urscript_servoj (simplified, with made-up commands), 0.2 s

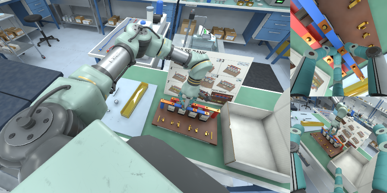R joints -13 32 58 140 -88 99 -144, 279 -277 332, 52 84 -12, 84 -53 -11, 142, tips 0 -82 147, 71 41 147, -71 41 147. L joints 91 23 -112 83 -99 84 -133, 510 114 88, -17 -6 -98, -94 -28 18, 13, tips 0 23 146, 7 -8 143, -7 -8 143. Torso joints 454. Base. Head 39 51. Camera 84 46 634, 49 39 -78, 62 -78 0
right: servoj([-0.2194, 0.5578, 1.0082, 2.4387, -1.5308, 1.7241, -2.5100])
right: rq_move(0)
right: set_thumb([0.000, -0.082, 0.147])
right: set_index([0.071, 0.041, 0.147])
right: set_middle([-0.071, 0.041, 0.147])
left: servoj([1.5859, 0.4047, -1.9589, 1.4414, -1.7359, 1.4650, -2.3231])
left: rq_move(231)
left: set_thumb([0.000, 0.023, 0.146])
left: set_index([0.007, -0.008, 0.143])
left: set_middle([-0.007, -0.008, 0.143])
set_torso([0.454])
set_base([0.000, 0.000, 0.0000])
set_head([0.6739, 0.8927])

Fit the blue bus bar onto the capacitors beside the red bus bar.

right: servoj([-0.2201, 0.5571, 1.0110, 2.4409, -1.5293, 1.7247, -2.5091])
left: servoj([1.6396, 0.4738, -1.9515, 1.5490, -1.7610, 1.4630, -2.2101])
left: rq_move(198)
left: set_thumb([0.000, 0.030, 0.146])
left: set_index([0.020, -0.013, 0.145])
left: set_middle([-0.019, -0.013, 0.145])
set_base([0.000, 0.000, -0.0001])
